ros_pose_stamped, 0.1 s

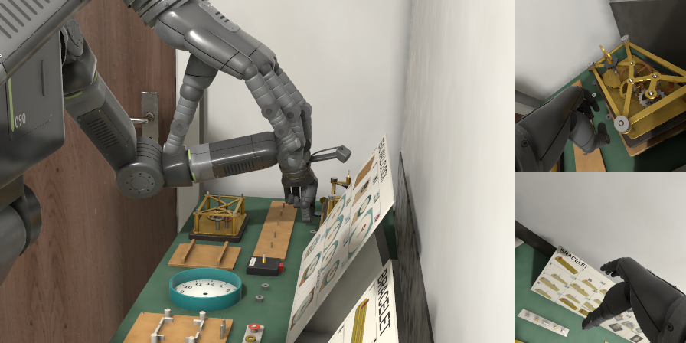R 430 -371 434, 0 0 -100, 100 0 0, 96, tips 15 -12 123, 21 106 124, 4 106 125, -13 107 122, -28 104 102. L 456 536 37, 10 -1 -100, -4 -100 0, 13, tips 17 -28 106, 17 -67 107, 6 -44 74, -10 -40 66, -21 -39 59. Base. Camera 540 -1077 621, -12 95 -28, 99 13 2
right_pose: {position: {x: 0.4299, y: -0.3713, z: 0.4337}, orientation: {x: -0.708, y: -0.707, z: 0.000, w: 0.002}}
right_gripper: {position: 0.0960}
right_thumb: {thumb_x: 0.0149, thumb_y: -0.0121, thumb_z: 0.1231}
right_index: {index_x: 0.0211, index_y: 0.1056, index_z: 0.1242}
right_middle: {middle_x: 0.0039, middle_y: 0.1063, middle_z: 0.1253}
right_ring: {ring_x: -0.0125, ring_y: 0.1067, ring_z: 0.1216}
right_little: {little_x: -0.0281, little_y: 0.1044, little_z: 0.1022}
left_pose: {position: {x: 0.4559, y: 0.5356, z: 0.0368}, orientation: {x: 0.999, y: -0.017, z: 0.049, w: 0.003}}
left_gripper: {position: 0.0126}
left_thumb: {thumb_x: 0.0168, thumb_y: -0.0277, thumb_z: 0.1061}
left_index: {index_x: 0.0173, index_y: -0.0669, index_z: 0.1074}
left_middle: {middle_x: 0.0064, middle_y: -0.0436, middle_z: 0.0745}
left_ring: {ring_x: -0.0100, ring_y: -0.0401, ring_z: 0.0661}
left_little: {little_x: -0.0213, little_y: -0.0394, little_z: 0.0594}
base: {forward: 0.0000, left: 0.0000, turn_left: 0.000}

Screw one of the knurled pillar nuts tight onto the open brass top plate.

right_pose: {position: {x: 0.4301, y: -0.3713, z: 0.4336}, orientation: {x: -0.708, y: -0.707, z: 0.000, w: 0.002}}
right_thumb: {thumb_x: 0.0149, thumb_y: -0.0120, thumb_z: 0.1231}
left_pose: {position: {x: 0.4591, y: 0.5428, z: 0.0312}, orientation: {x: 0.998, y: -0.004, z: 0.059, w: 0.000}}
left_gripper: {position: 0.0125}
left_thumb: {thumb_x: 0.0168, thumb_y: -0.0275, thumb_z: 0.1062}
left_index: {index_x: 0.0169, index_y: -0.0670, index_z: 0.1074}
left_middle: {middle_x: 0.0064, middle_y: -0.0437, middle_z: 0.0746}
left_ring: {ring_x: -0.0099, ring_y: -0.0401, ring_z: 0.0659}
left_little: {little_x: -0.0210, little_y: -0.0394, little_z: 0.0586}
base: {forward: -0.0002, left: 0.0000, turn_left: 0.000}
